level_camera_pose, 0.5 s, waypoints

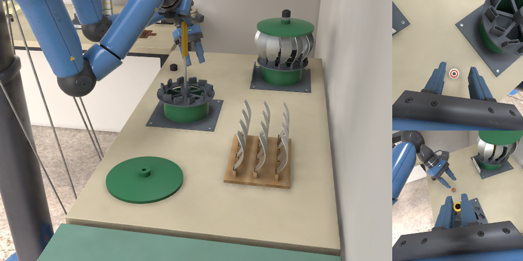R -41 434 1430, 27 64 72, 94 0 -35, 17. L -14 648 1633, 26 86 -43, -85 -1 -52, 46. Base. Camera 750, -1 50 87, 100 1 0
R490608608527564572594500465017 L497662658526586457415499448046 B500500500

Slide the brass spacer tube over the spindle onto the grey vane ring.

R490632608527564572594500465000
